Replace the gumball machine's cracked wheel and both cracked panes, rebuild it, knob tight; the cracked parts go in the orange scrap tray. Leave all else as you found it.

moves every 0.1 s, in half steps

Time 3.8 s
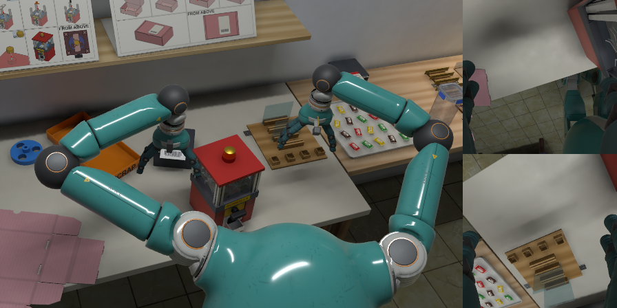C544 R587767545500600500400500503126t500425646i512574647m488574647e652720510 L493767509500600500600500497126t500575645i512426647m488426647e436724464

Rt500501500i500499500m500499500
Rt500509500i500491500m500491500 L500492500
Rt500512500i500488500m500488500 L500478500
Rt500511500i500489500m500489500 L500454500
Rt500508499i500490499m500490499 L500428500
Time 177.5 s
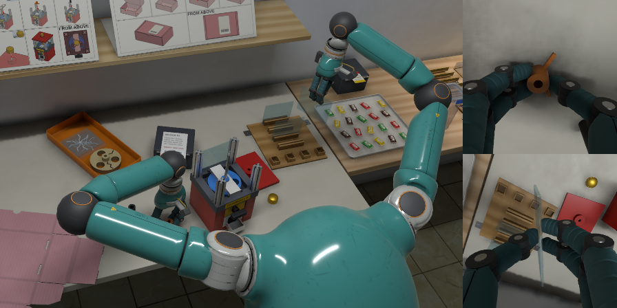C544 R595750577496600495439493421000t500492645i512507646m488507646e658716546 L495817505500600500419500441014t500516646i512484647m488486647e449742448

Lm500505498
Lt500492497
hold
Li500508497
hold
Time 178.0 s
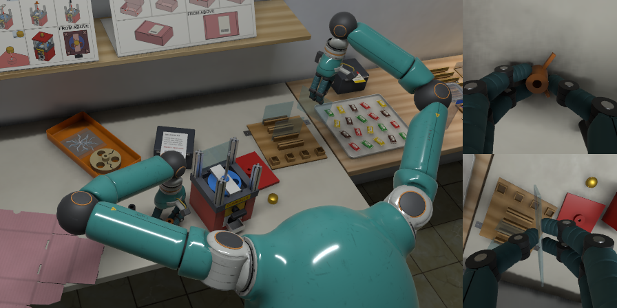C544 R595750577496600495439493421000t500492645i512507646m488507646e658716546 L495817505500600500419500441013t500515645i512484647m488486647e449742448

L500494500
L500482500
L500466500
L502452499
L506434499e503472494
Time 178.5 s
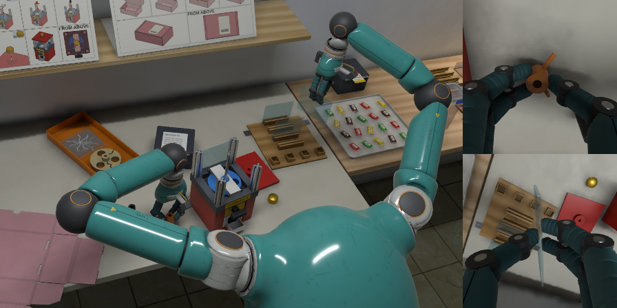C544 R595750577496600495439493421000t500492645i512507646m488507646e658716546 L495810505500600500419500441013t500515645i512484647m488486647e449739447

L512416498500502500500e507462496
L518404499
L518398499
L516396500500502500500t500491496i500508497m500507497
L519396501t500490496i500509497
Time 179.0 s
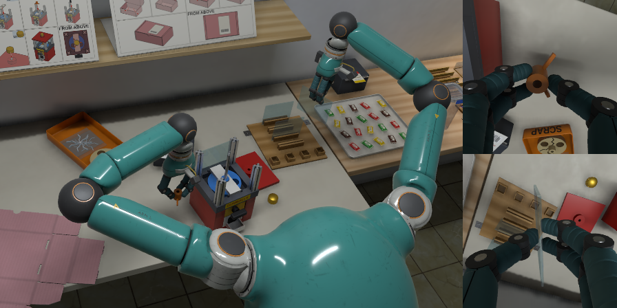C544 R595750577496600495439493421000t500492645i512507646m488507646e658716546 L499784505500600501418500442013t500515645i512484647m488486646e451730447

L523398503t500489496i500510497m500508497
L529400507497502499500m500507498e518464533
L544408510497504499500e525460545
L563422515t500491497i500509497m500506498
L579440518500502500500t500493497i500508497m500505498
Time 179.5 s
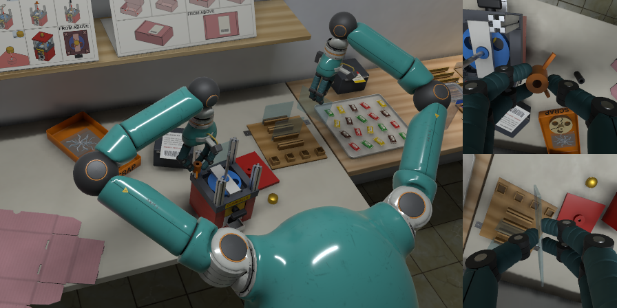C544 R595750577496600495439493421000t500492645i512507646m488507646e658716546 L512756508500600500417500444013t500515645i512484647m488486646e457720458

L591458520
L595472518500502500500
L591478516e555468561
L575484511
L551490509502502499500
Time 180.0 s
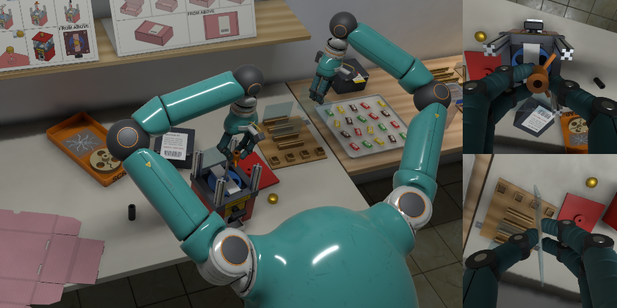C544 R595750577496600495439493421000t500492645i512507646m488507646e658716546 L535749512500600500416500445013t500516645i512484647m488486646e471712476

L525494504
L508498502
hold
hold
L494502510
L487504521
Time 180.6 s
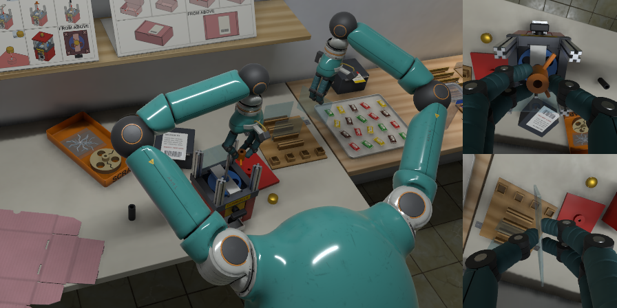C544 R595750577496600495439493421000t500492645i512507646m488507646e658716546 L537749513500600500416500446013t500516645i512484647m488486646e473711479

L477508538
L472508548
L475508541500498500500
L483506528
L492502514m500504499
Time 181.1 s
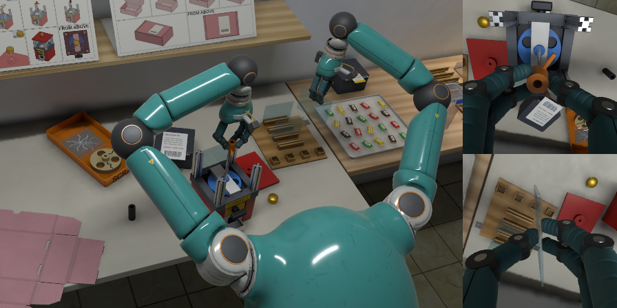C544 R595750577496600495439493421000t500492645i512507646m488507646e658716546 L531751523501600500416501445013t500516645i512484647m488486646e473715481

hold
hold
hold
L500504500
L498510501498500497500
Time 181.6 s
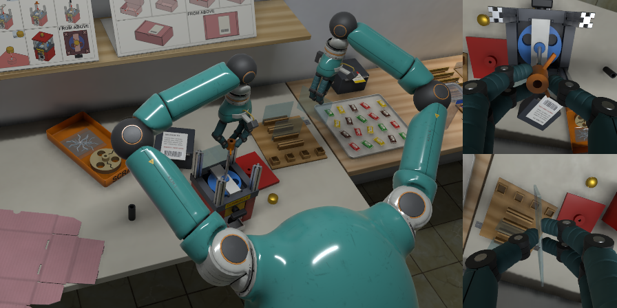C544 R595750577496600495439493421000t500492645i512507646m488507646e658716546 L531751523501600500416501445013t500515645i512484647m488486647e473715481

L497514499497500495500
L497512499
L500506500499500498500
hold
hold
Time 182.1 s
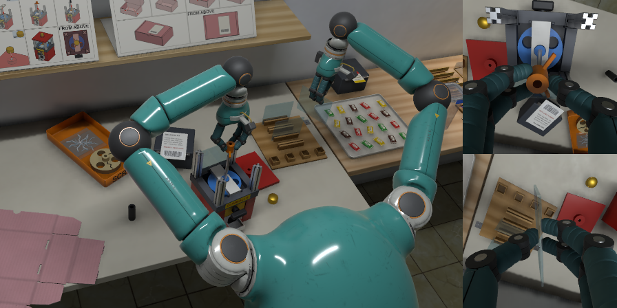C544 R595750577496600495439493421000t500492645i512507646m488507646e658716546 L531753523503600499416502445013t500515645i512484647m488486647e472717481

hold
hold
L500502500e500494496
L500506500
L500508500
L500508500
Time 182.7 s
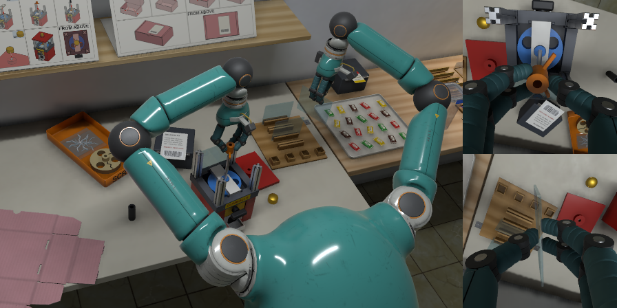C544 R595750577496600495439493421000t500492645i512507646m488507646e658716546 L531755523503600498416502445013t500515645i512484647m488486647e471717480

L500506500
L500506500
hold
hold
hold
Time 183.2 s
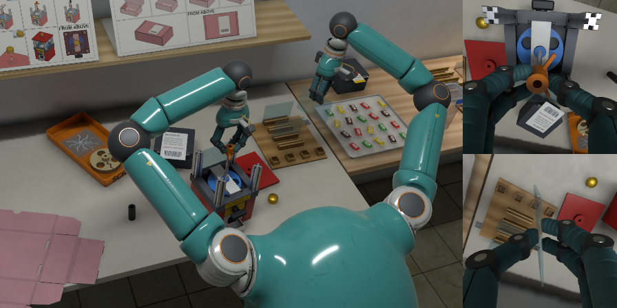C544 R595750577496600495439493421000t500492645i512507646m488507646e658716546 L531756523503600498416502445013t500515645i512484647m488486647e471717480

L500508500
L500516500
L500520500
L500526500
L500538500
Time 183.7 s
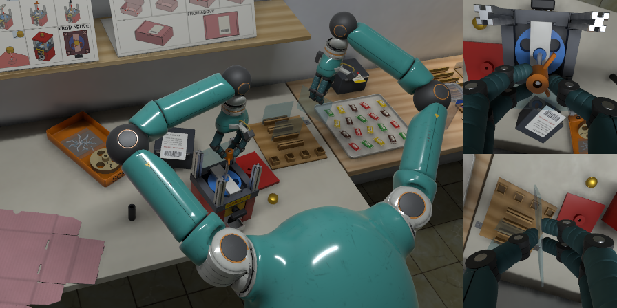C544 R595750577496600495439493421000t500492645i512507646m488507646e658716546 L531761523503600498416502445013t500515645i512484647m488486647e470719480

L498548501
L498554501
L498556501
L498550501t500491497i500510497m500506498
L498540501t500490496i500510496e496512500
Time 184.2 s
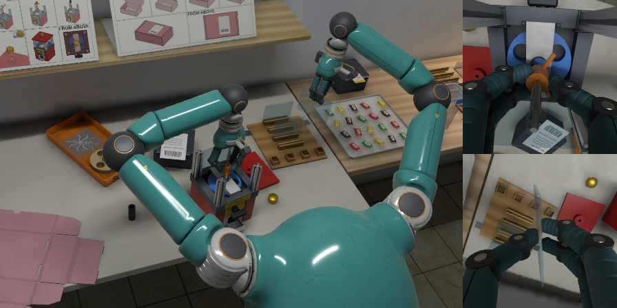C544 R595750577496600495439493421000t500492645i512507646m488507646e658716546 L531775523503600498416502445013t500515645i512484647m488486646e468726481

L498532501m500507497
L498524501t500490496
L498520501
L498518501
hold
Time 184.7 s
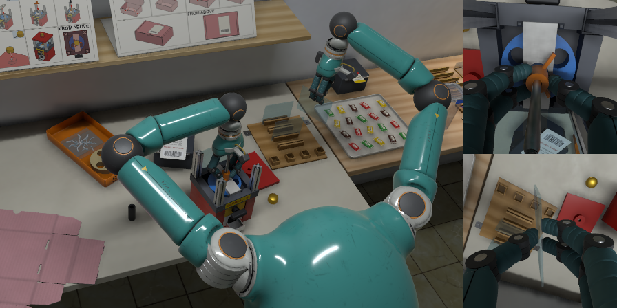C544 R595750577496600495439493421000t500492645i512507646m488507646e658716546 L531781523503600499416502445012t500515645i512484646m488487646e467728481

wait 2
L499504503t500493498i500508498m500504499
Lt500497499i500503499m500501499
L498504501t500501500i500499500m500499500
Lt500502500i500498500m500498500
Lt500503500i500497500m500497500
Lt500504500i500496500m500496500
Lt500508500i500492500m500491500
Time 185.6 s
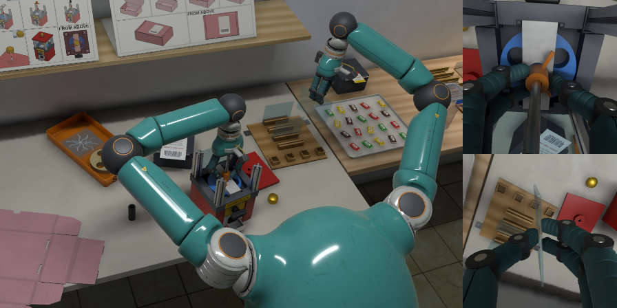C544 R595750577496600495439493421000t500492645i512507646m488507646e658716546 L530781523503600498416502445018t500518645i512481647m488484646e467729481

L502496499
L502484499i500496500
L500468500i500499500m500497501
L500448500t500501500
L500428500
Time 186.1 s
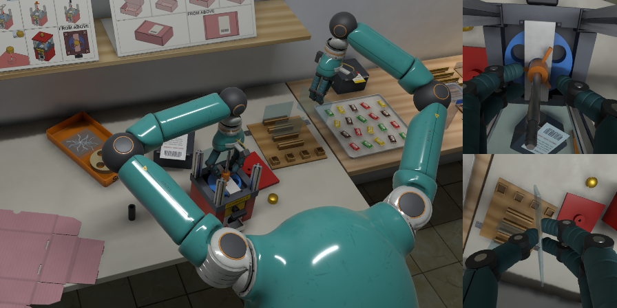C544 R595750577496600495439493421000t500492645i512507646m488507646e658716546 L530775523504600498416502445032t500525645i512475647m488476647e468726481

L501408502e516456496
L495404498e515452489
L480412493
L457438485
L428482478
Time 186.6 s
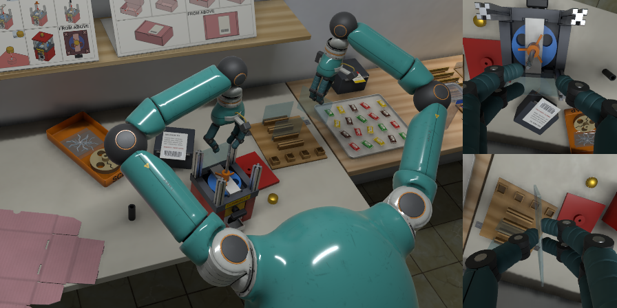C544 R595750577496600495439493421000t500492645i512507646m488507646e658716546 L526752522503600499416502445033t500525645i512475647m488476647e469716477

L410518474
L405538473501500502500
L408548475e454526430
L416558480
L422566484499502503500
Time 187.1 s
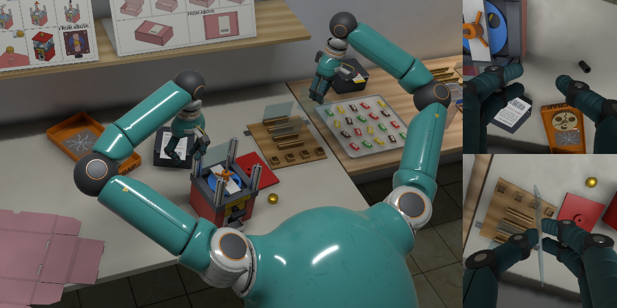C544 R595750577496600495439493421000t500492645i512507646m488507646e658716546 L503760516503600499416502445033t500525645i512475647m488476647e456724458

L424574487
L430578489501500502500
L433580491
L437582494501500502500
L440584495
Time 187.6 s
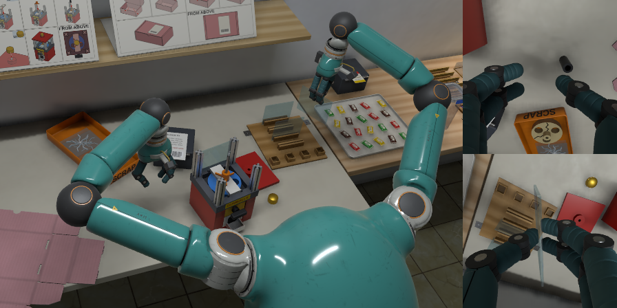C544 R595750577496600495439493421000t500492645i512507646m488507646e658716546 L482784513502600499416501446033t500525645i512475647m488476647e450732445

L442584494501500502500
L446578493502500503500e496514480
L456566495e498508488
L470544499
L481524499
